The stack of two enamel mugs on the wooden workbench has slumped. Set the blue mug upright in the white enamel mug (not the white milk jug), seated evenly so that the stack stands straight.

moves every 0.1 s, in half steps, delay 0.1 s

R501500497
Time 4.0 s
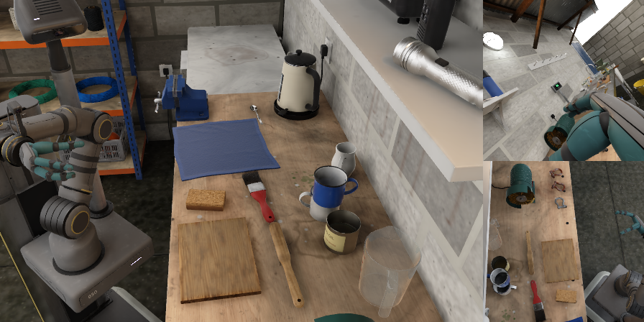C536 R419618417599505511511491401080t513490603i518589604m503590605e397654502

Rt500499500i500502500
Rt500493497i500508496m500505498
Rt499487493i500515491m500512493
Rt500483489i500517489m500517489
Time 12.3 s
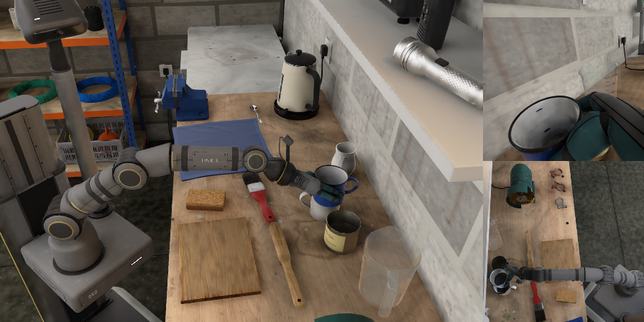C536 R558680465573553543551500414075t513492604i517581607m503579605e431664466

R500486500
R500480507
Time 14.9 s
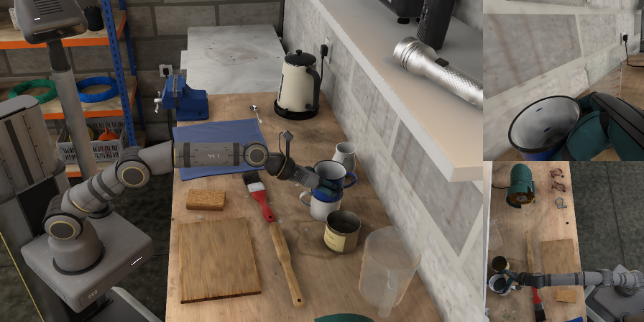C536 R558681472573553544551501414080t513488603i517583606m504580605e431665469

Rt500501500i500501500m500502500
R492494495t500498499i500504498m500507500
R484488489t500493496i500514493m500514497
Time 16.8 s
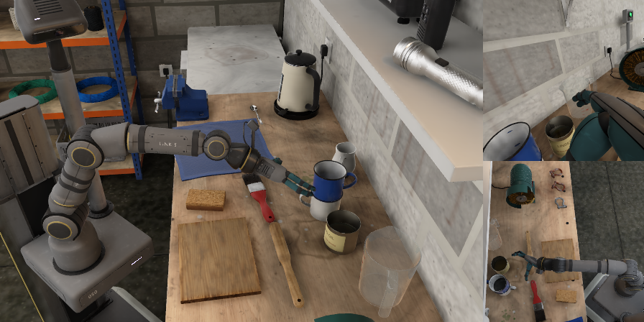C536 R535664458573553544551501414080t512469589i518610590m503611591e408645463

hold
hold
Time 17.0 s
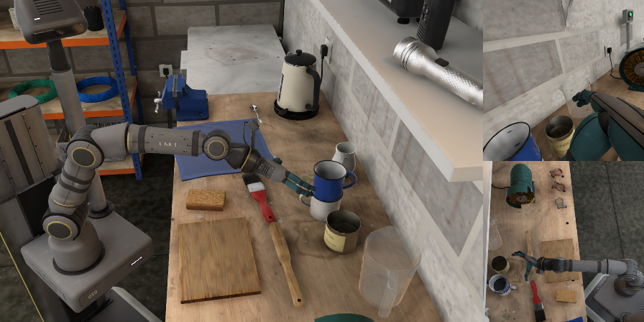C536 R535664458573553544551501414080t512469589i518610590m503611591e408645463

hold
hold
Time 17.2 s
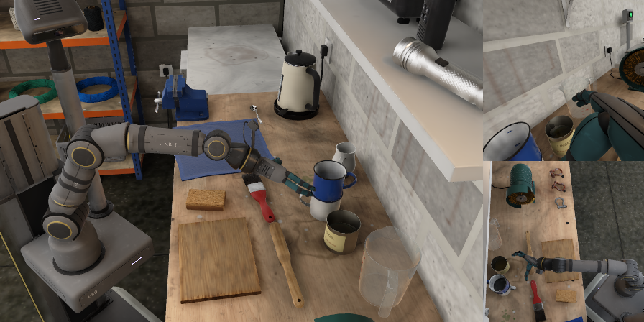C536 R535664458573553544551501414080t512469589i518610590m503611591e408645463

done
